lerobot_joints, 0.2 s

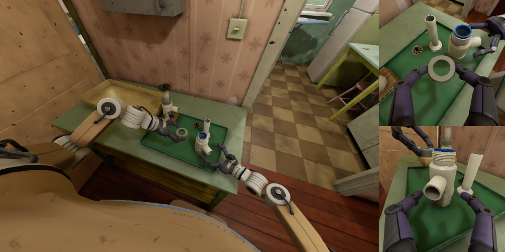R joints 14 9 -35 72 -33 8 94, 410 48 63, 42 89 -18, 90 -43 2, 78, tips 0 -48 146, 0 47 147. L joints 19 39 -14 116 -73 -27 153, 414 198 133, 45 -54 -71, -77 -64 -1, 51, tips 0 33 146, 0 -34 146. Torso joints 560. Base. Head 21 50. Camera 89 29 624, 60 23 -77, 36 -93 0
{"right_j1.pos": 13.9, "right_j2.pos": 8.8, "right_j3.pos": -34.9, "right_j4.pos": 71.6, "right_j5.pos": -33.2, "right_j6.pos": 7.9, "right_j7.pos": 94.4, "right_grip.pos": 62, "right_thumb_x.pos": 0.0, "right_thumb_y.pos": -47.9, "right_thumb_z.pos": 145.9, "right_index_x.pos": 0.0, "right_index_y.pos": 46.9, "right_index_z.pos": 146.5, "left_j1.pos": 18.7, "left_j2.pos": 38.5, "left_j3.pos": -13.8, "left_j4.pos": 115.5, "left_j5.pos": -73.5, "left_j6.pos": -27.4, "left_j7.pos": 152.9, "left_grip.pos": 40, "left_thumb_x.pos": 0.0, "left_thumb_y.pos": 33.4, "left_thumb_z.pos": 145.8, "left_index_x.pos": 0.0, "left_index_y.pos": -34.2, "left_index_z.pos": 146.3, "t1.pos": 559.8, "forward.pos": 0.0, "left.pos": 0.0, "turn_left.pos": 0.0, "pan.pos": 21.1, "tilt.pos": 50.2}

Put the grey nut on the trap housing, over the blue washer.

{"right_j1.pos": 18.9, "right_j2.pos": 8.1, "right_j3.pos": -37.2, "right_j4.pos": 63.4, "right_j5.pos": -36.1, "right_j6.pos": 8.9, "right_j7.pos": 94.5, "right_grip.pos": 62, "right_thumb_x.pos": 0.0, "right_thumb_y.pos": -48.2, "right_thumb_z.pos": 145.9, "right_index_x.pos": 0.0, "right_index_y.pos": 47.3, "right_index_z.pos": 146.1, "left_j1.pos": 33.5, "left_j2.pos": 40.1, "left_j3.pos": -24.0, "left_j4.pos": 111.3, "left_j5.pos": -77.5, "left_j6.pos": -17.7, "left_j7.pos": 154.8, "left_grip.pos": 29, "left_thumb_x.pos": 0.0, "left_thumb_y.pos": 17.1, "left_thumb_z.pos": 141.8, "left_index_x.pos": 0.0, "left_index_y.pos": -10.2, "left_index_z.pos": 140.3, "t1.pos": 560.5, "forward.pos": 0.0, "left.pos": -0.2, "turn_left.pos": 0.0, "pan.pos": 21.1, "tilt.pos": 50.2}
